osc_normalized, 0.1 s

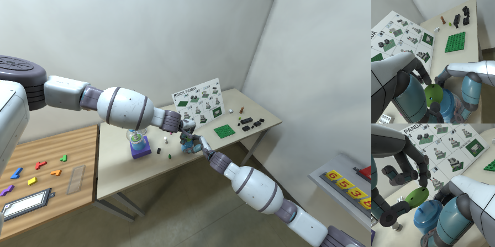R 619 12 35, 23 83 -50, 96 -26 0, 72, tips 22 10 153, 30 101 155, 6 104 155. L 621 14 107, 2 0 -100, -88 47 -2, 29, tips 24 -24 135, 25 -90 136, 8 -56 79. Head 3 45. Camera 155 5 691, 71 4 -71, 5 -100 0

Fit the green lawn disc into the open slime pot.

[0.000, 0.000, 0.000, 0.000, 0.000, 0.000, 0.03, 0.000, 0.000, 0.000, 0.000, 0.000, 0.000, 0.000, 0.000, 0.000, -0.004, 0.004, -0.023, 0.001, 0.004, -0.007, 0.77, 0.000, 0.000, 0.000, 0.000, 0.000, 0.000, 0.000, 0.000, 0.000, 0.000, 0.000]
